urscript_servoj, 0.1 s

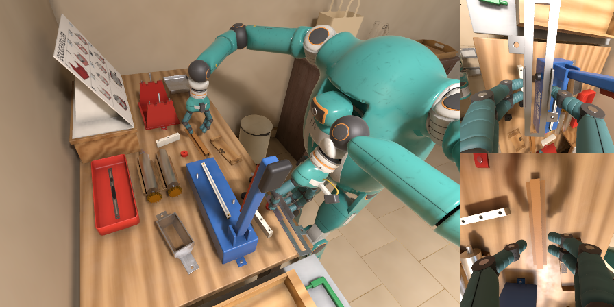R joints 61 72 -56 104 -100 81 40, 460 -316 65, 5 1 -100, -100 -8 -6, 33, tips 0 -26 145, 12 25 146, -12 24 147. L joints 75 69 -61 139 -116 84 87, 397 163 157, 40 -8 -91, 92 0 40, 39, tips 0 28 145, 12 -27 146, -12 -27 147. Torso joints 474. Base. Camera 696 432 654, -34 -66 -67, -91 41 7
servoj([1.0676, 1.2619, -0.9793, 1.8150, -1.7478, 1.4124, 0.6971]) # right
rq_move(189) # right
set_thumb([0.000, -0.026, 0.145]) # right
set_index([0.012, 0.025, 0.146]) # right
set_middle([-0.012, 0.024, 0.147]) # right
servoj([1.3098, 1.1997, -1.0647, 2.4240, -2.0178, 1.4711, 1.5098]) # left
rq_move(177) # left
set_thumb([0.000, 0.028, 0.145]) # left
set_index([0.012, -0.027, 0.146]) # left
set_middle([-0.012, -0.027, 0.147]) # left
set_torso([0.474])
set_base([0.000, 0.000, 0.0000])

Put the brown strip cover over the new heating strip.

servoj([1.0747, 1.2160, -1.0040, 1.7499, -1.7404, 1.4429, 0.6637]) # right
rq_move(188) # right
set_index([0.012, 0.025, 0.147]) # right
servoj([1.3109, 1.1998, -1.0640, 2.4260, -2.0169, 1.4727, 1.5113]) # left
rq_move(207) # left
set_thumb([0.000, 0.011, 0.140]) # left
set_index([0.012, -0.014, 0.142]) # left
set_middle([-0.012, -0.014, 0.143]) # left
set_base([0.000, 0.000, 0.0001])
